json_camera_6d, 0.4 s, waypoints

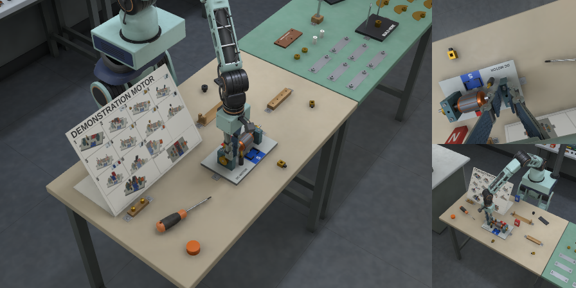R 51 24 1693, 0 71 71, -64 54 -55, 16. Base. Camera 1301, 0 -71 -71
{"arm": {"position": [0.051, 0.024, 1.693], "rotation": [0.770, 0.452, -0.450, -0.638, 0.544, -0.546], "gripper": 0.016}, "base": [0.000, 0.000, 0.000]}

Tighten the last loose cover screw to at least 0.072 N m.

{"arm": {"position": [0.050, 0.024, 1.693], "rotation": [0.971, -0.167, 0.173, 0.241, 0.691, -0.681], "gripper": 0.016}, "base": [0.000, 0.000, 0.000]}
